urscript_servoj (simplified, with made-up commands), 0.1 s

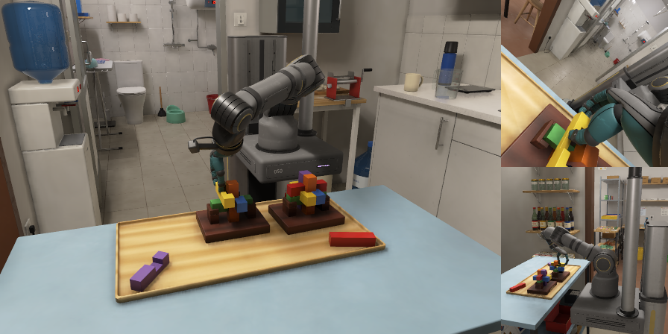R joints 1 63 -63 65 26 102 127, 393 -280 924, 2 0 -100, -100 7 -2, 31, tips 13 17 105, 18 60 105, 4 61 105. Torso joints 525. Base. Camera 1185 -461 1274, -89 29 -35, 31 95 0
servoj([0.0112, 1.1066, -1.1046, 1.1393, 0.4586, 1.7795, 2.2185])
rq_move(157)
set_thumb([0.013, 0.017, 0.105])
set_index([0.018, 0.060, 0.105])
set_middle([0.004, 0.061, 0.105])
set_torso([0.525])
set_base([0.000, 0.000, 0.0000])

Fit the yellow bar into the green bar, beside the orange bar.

servoj([-0.0284, 1.0876, -1.1125, 1.2022, 0.4472, 1.7320, 2.1989])
rq_move(203)
set_thumb([0.013, 0.029, 0.103])
set_index([0.018, 0.053, 0.104])
set_middle([0.003, 0.056, 0.104])
